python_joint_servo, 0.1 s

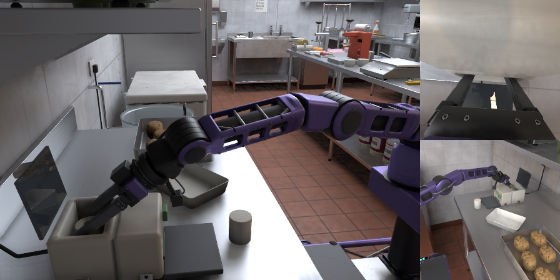R joints -20 70 -4 26 -22 36 33, 875 230 90, 79 -1 -62, 1 100 0, 68. Torso joints 72. Camera 716 796 459, -12 -93 -36, -99 13 0
arm.servo_j([-0.353, 1.225, -0.072, 0.452, -0.378, 0.634, 0.575])
arm.gripper.move(0.068)
torso.move(0.072)

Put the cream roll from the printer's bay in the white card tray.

arm.servo_j([-0.354, 1.223, -0.074, 0.460, -0.379, 0.628, 0.579])
